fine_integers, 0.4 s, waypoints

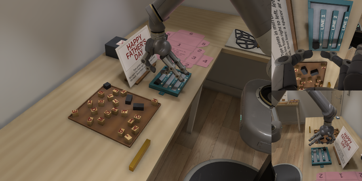R 520 -165 81, -8 1 -100, -99 15 8, 22, tips 0 -24 158, 30 125 157, 0 22 160, -30 125 156. Camera 294 713 697, 28 -73 -63, -93 -36 0
52003,-16453,8132,20179,-23374,-913,2244,0,-2405,15789,3034,12498,15673,0,2170,16008,-3034,12514,15634

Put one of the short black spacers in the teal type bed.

51654,-16388,9648,24505,-18790,-710,2243,0,-2387,15753,3034,12492,15714,0,2209,16027,-3034,12440,15671
